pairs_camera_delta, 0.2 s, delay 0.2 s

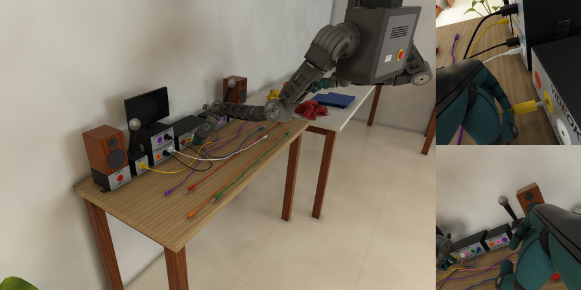R 490 -301 1611, -74 63 -24, -62 -49 62, 9, tips 18 30 106, 18 64 108, 7 43 75, -10 40 66. L -112 -5 1526, -31 74 60, 47 -43 77, 0, tips 17 -36 106, 19 -53 108, 7 -44 67, -10 -42 59. Base. Camera 726, -1 -89 -46

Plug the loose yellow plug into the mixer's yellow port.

R: position x=-1 y=+0 z=+0 rotation rx=+0.1 ry=+0.0 rz=+0.0 grip=+1 thumb thumb_x=+0 thumb_y=+0 thumb_z=+0 index index_x=-1 index_y=+0 index_z=+0 middle middle_x=+0 middle_y=+0 middle_z=+0 ring ring_x=+0 ring_y=+0 ring_z=+0 | L: position x=-25 y=-16 z=+14 rotation rx=+0.0 ry=+0.0 rz=+0.1 grip=+1 thumb thumb_x=+1 thumb_y=-6 thumb_z=-3 index index_x=+2 index_y=+7 index_z=-4 middle middle_x=+0 middle_y=-1 middle_z=-2 ring ring_x=+0 ring_y=-1 ring_z=-1 | base forward=+0 left=+0 turn_left=+0.0
